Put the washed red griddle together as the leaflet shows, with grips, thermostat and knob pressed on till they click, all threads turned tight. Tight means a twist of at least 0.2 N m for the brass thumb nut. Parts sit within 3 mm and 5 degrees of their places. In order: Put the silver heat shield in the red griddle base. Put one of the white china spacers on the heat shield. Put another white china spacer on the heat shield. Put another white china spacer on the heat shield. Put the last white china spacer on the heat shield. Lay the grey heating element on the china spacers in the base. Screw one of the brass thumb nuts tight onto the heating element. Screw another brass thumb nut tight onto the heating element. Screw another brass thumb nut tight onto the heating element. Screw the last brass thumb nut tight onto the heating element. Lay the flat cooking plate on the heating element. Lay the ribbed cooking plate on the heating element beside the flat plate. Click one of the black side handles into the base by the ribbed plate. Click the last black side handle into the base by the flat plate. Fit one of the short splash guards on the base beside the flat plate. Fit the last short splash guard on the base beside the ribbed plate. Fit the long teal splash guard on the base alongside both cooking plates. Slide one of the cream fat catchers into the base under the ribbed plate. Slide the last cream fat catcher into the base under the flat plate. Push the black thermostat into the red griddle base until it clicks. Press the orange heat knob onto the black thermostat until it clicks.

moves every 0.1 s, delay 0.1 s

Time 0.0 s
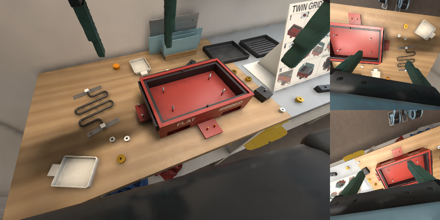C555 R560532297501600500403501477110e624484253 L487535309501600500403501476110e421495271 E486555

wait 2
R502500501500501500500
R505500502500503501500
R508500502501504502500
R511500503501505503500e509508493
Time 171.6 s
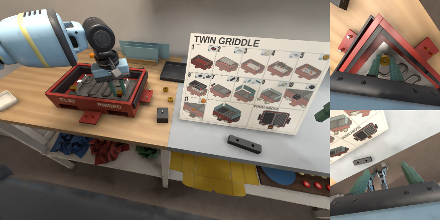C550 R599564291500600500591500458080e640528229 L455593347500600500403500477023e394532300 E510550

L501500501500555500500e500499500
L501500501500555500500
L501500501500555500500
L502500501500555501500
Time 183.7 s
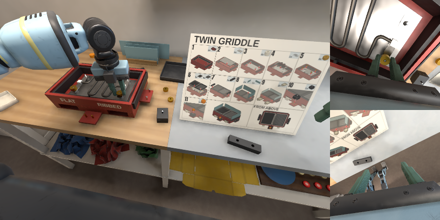C550 R599564291500600500591500458080e640528229 L455593348500600500599500510024e394535300 E510550

L501500500500505500500
L501500500500506500500
L501500501500511500500
L501500501500515500500
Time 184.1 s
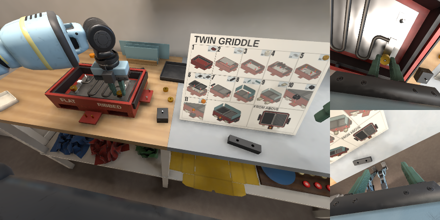C550 R599564291500600500591500458080e640528229 L455593347500600500600500499023e394535300 E510550

L501500501501518500500
L501500500501518500500
L500500500500498500500
hold
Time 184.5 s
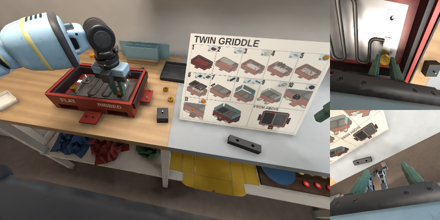C550 R599564291500600500591500458080e640528229 L455593348500600501597500475023e394536300 E510550

hold
L500500500500498500500
hold
L500500500500499500514
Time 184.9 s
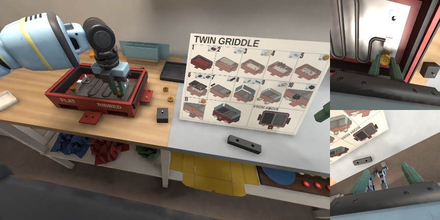C550 R599564291500600500591500458080e640528229 L454593348500600500598500482023e394536300 E510550

hold
hold
hold
L500498500
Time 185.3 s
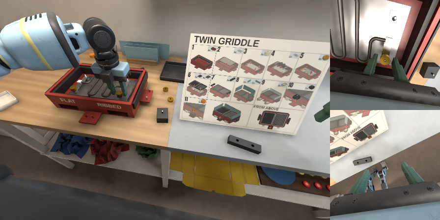C550 R599564291500600500591500458080e640528229 L454593348500600500599500483037e394536300 E510550

L500486500
L501472500500499500503
L504467501499495500500e505483501
L508470502499491499500
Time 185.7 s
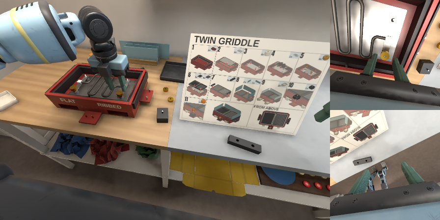C550 R599564291500600500591500458080e640528229 L455585348500600500599500485040e394534300 E510550

L513478503498486499500
L517486503498483499500
L519493503498482499500
L520496503498481498500
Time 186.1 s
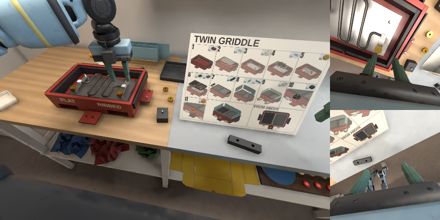C550 R599564291500600500591500458080e640528229 L461576349502600498600498507040e399528302 E510550

L521498503498481498500
L521500503498482498500e516497506
L520502502498482498500e514497505
L520502503498481498500
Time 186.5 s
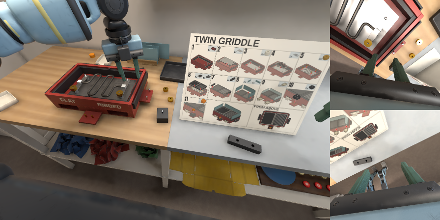C550 R599564291500600500591500458080e640528229 L470576350506600495594496535040e406528305 E510550

L520504503498481498500
L520505503498482498500
L520506503498482499500
L520507504498482499500
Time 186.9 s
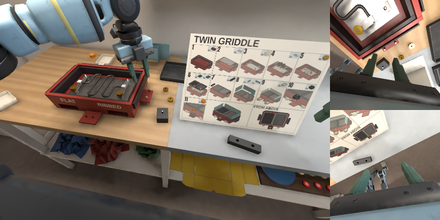C550 R599564291500600500591500458080e640528229 L479577352510599494580496560040e412529308 E510550

L520508504498482498500
L519509503498482498500e512502503
L520511503498481498500e513502503
L521512504498481498500e514503503
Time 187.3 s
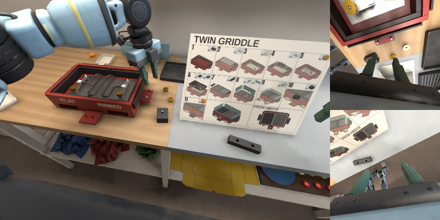C550 R599564291500600500591500458080e640528229 L488581353514599494560497580040e419530309 E510550

L522515503498482498500
L524518503498482498500
L525521502498482498500
L525523501498482499500
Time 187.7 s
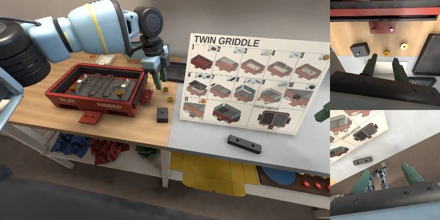C550 R599564291500600500591500458080e640528229 L498588355518598495535498594040e426533311 E510550

L522521501498486499500
L517517501499490499500
L509509500500494499500
L503503500
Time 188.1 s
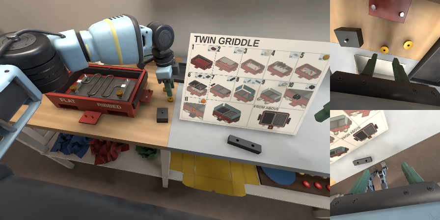C550 R599564291500600500591500458080e640528229 L506596355520598496516501599040e433538312 E510550

L500500500
hold
L500501500
L499508499500501500500
L497517497500502500500
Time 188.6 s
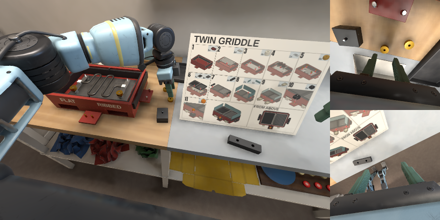C550 R599564291500600500591500458080e640528229 L507597355521598497515500599040e433538312 E510550

L497519498
L499517499e500504500
L500515500e501504500
L500513500
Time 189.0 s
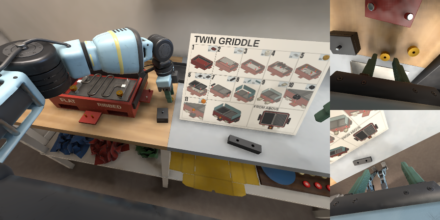C550 R599564291500600500591500458080e640528229 L506605354521598496517500599040e433541312 E510550

L500509500
L500503500
hold
L500500500500500500460
L499500500
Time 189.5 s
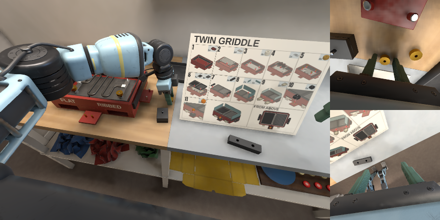C550 R599564291500600500591500458080e640528229 L506608354521598496517500599040e433543312 E510550

hold
hold
hold
hold
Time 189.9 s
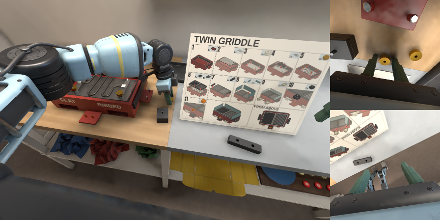C550 R599564291500600500591500458080e640528229 L506608354521598496517500599030e433543312 E510550

hold
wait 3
L497488501500499500500
L493477503500498500500
L484469507500494500500
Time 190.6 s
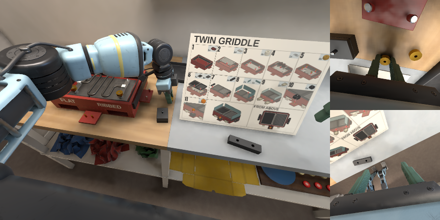C550 R599564291500600500591500458080e640528229 L505606354521598496516500599025e432542312 E510550

L475467509500490500500
L470463511500488500500e477478496
L470462510500487500500e480477496
L468465512500486500500e477481493
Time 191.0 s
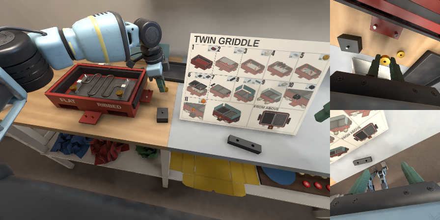C550 R599564291500600500591500458080e640528229 L496592358521598499503500600025e424535311 E510550

L463472512500487501500e477486493
L458482515500486500500e475491493
L455495516500486500500
L456507517500488500500
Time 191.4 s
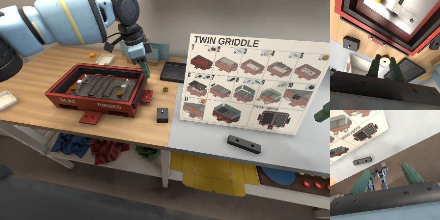C550 R599564291499600500591500458080e640528229 L479580364520598504482500598025e413528308 E510550

L460514516500489500500
L470515513500491501500
L480512509500494501500
L491507504
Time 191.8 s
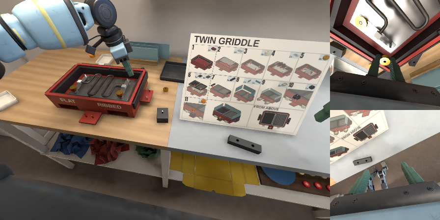C550 R599564291500600500591500458080e640528229 L462584370519598507466500594025e405532305 E510550

L497502501
L500500500501500500500
hold
hold
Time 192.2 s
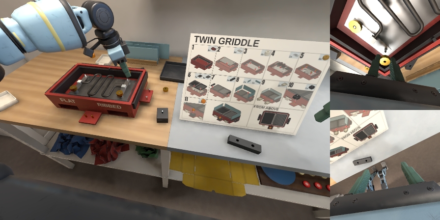C550 R599564291500600500591500458080e640528229 L460586371519598508463500593025e404533305 E510550

hold
L499501500
L498503499e498498499
L497505498
L497504498
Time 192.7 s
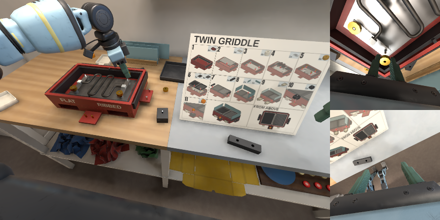C550 R599564291500600500591500458080e640528229 L459587371519598508464499593025e403533305 E510550

L497505498
L498505498501500500500
L499505499
L499505500
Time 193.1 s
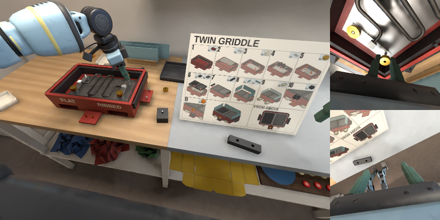C550 R599564291500600500591500458080e640528229 L458589370519598509464498593025e401533304 E510550

L500506500
L500506500
L500505500
L500505500
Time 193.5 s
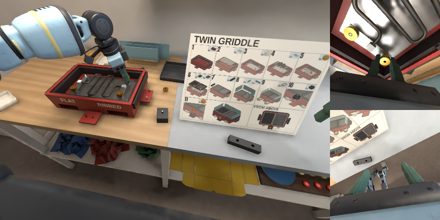C550 R599564291500600500591500458080e640528229 L458591370519598509464498593025e401534304 E510550

L500506500
L500506500
L500500500
hold
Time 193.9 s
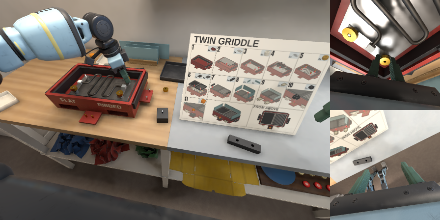C550 R599564291500600500591500458080e640528229 L458592370519598509463499593025e401535304 E510550

hold
L500500500500500500500
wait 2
L500500500500500500510
hold
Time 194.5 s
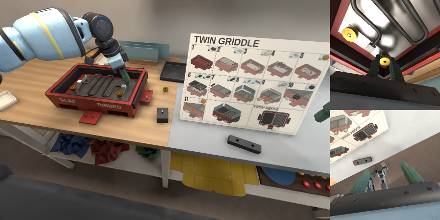C550 R599564291500600500591500458080e640528229 L458592370519598509463499593025e401535304 E510550

hold
hold
L500500500499500501500
L500500500498500504500
L500500500497500508500
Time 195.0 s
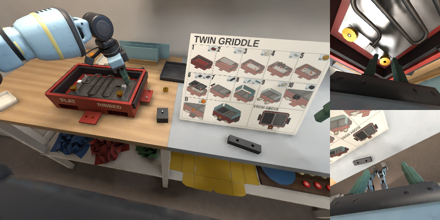C550 R599564291500600500591500458080e640528229 L458592370519598508463499593035e401535304 E510550

L500501500497500510500
L500501500496500510500
L500501500497500509500
L500500500498500506500
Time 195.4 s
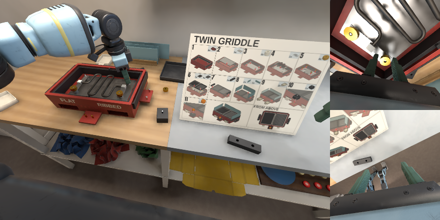C550 R599564291500600500591500458080e640528229 L458593370507600504464499593035e409534307 E510550

L500500500499499503500
hold
L500500500500500500500
hold
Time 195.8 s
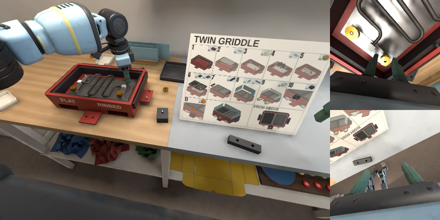C550 R599564291500600500591500458080e640528229 L458593370500600501463499593035e412533308 E510550

L500500500500507500486
L500500500500528500500
L500500500499547501500e501501500
L500500500499554501500
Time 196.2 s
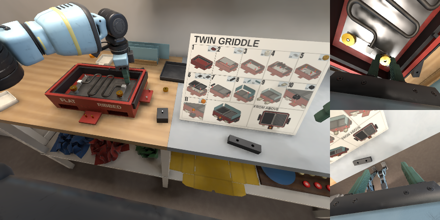C550 R599564291500600500591500458080e640528229 L458593370500600501491499600025e412534308 E510550

L500500500500555501500e500499500
L500500501500555500494
L500500501500554500500
L500500501500555501500
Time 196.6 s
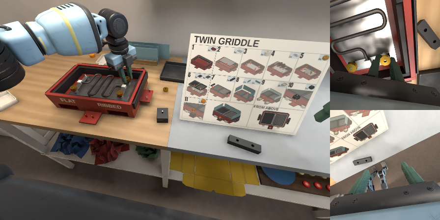C550 R599564291500600500591500458080e640528229 L458593370500600501567500574024e412534308 E510550

L500500501500555501500e500501500
L500500501500556501500
L500500501500541501510
L501500501500499500500e501499500
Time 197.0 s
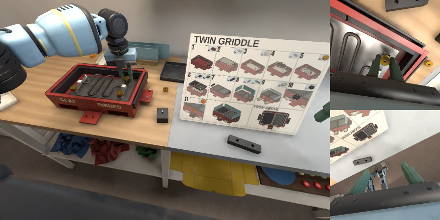C550 R599564291500600500591500458080e640528229 L458593370500600501600500502024e412535308 E510550

L501501500500462500500e502495500
L500500500500448500500
L500500500500445499500
L500500500501444499500e498499499
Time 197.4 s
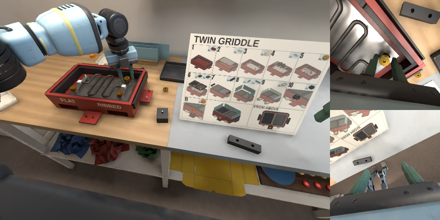C550 R599564291500600500591500458080e640528229 L458593370500600501585500552034e412534308 E510550

L499500500501445500500
L500499500500446499500e501495500
L500500500500445499500
L500500500500445500500
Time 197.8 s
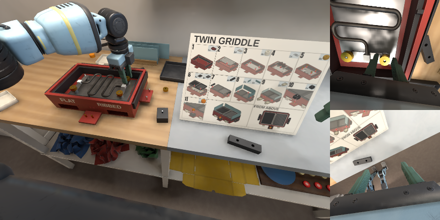C550 R599564291500600500591500458080e640528229 L458592370500600501518499598034e412533308 E510550

L500501499500445499500
L500500500501445499500e499495499
L500500500500445500500
L500499500500445499500
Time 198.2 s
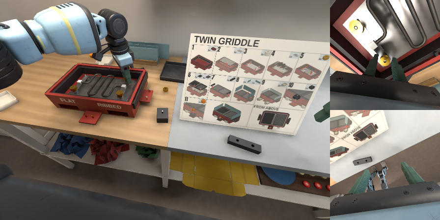C550 R599564291500600500591500458080e640528229 L458593370500600501439499579034e412533308 E510550

L500501500501446499500
L500500500501445499500e501496501
L500500500500444499500
L500499500500445499500
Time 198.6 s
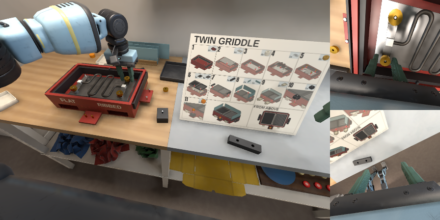C550 R599564291500600500591500458080e640528229 L458593370500600501402500518034e412532308 E510550

L500500500500445499500e502497501
L500500500500445500500
L500500500500445500500e503494500
L500500500501445499500
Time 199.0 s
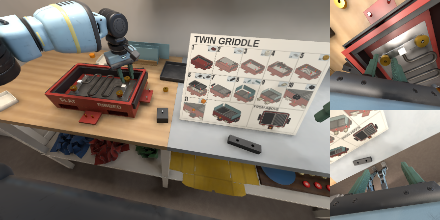C550 R599564291500600500591500458080e640528229 L458593370500600501420500439034e413531308 E510550

L500499500501445499500
L500501500500445499500e501497500
L500501500500459500487
L500500500500501500500
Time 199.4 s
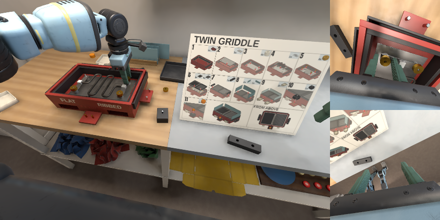C550 R599564291500600500591500458080e640528229 L458593370500600501500501400034e413529308 E510550

L500499500500538500500
L500500500500553501500e500502501
L500500500500555501500
L500500501500555501500
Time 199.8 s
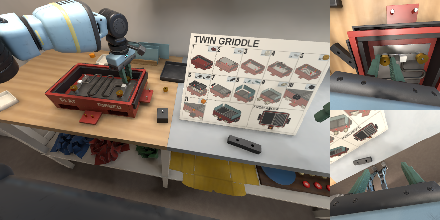C550 R599564291500600500591500458080e640528229 L458593370499600501449501414025e413530308 E510550

L500500501499555501500e500503500
L500500501499555501493
L500500501500554501504e500500500
L500500501500555501500
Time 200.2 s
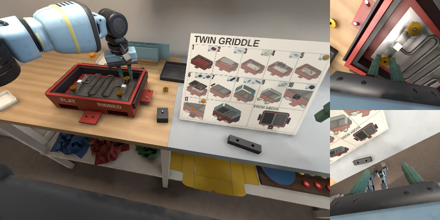C550 R599564291500600500591500458080e640528229 L458593370500600501402500480025e412531308 E510550

L501500501500556501500
L501500501500555501500
L501500501500555501500e500502500
L501500501500555501500
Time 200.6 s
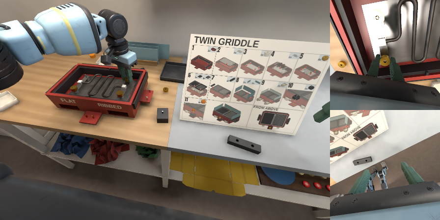C550 R599565291500600500591500458080e640528229 L458593370500600501420499560025e412533308 E510550

L501500501500548501500e502500501
L501500501500527501500
L501500501500509500500
hold
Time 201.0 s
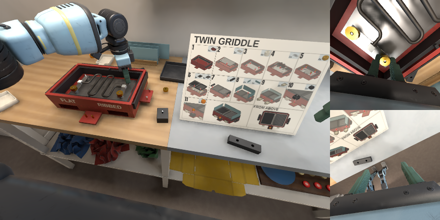C550 R599564291500600500591500458080e640528229 L458593370500600501463499593025e412533308 E510550

hold
L501500501500522500500
L501500501500546500500
L501500500500554500500e499501500
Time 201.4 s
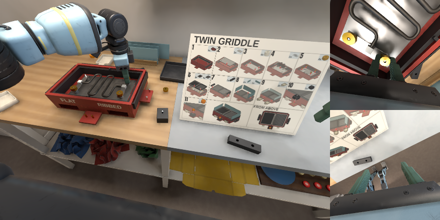C550 R599564291500600500591500458080e640528229 L458593370500600501477499597025e412534308 E510550

L501500500500554501500
L501500500500555501500
L501500500499556501500e501502500
L501500500499555500500
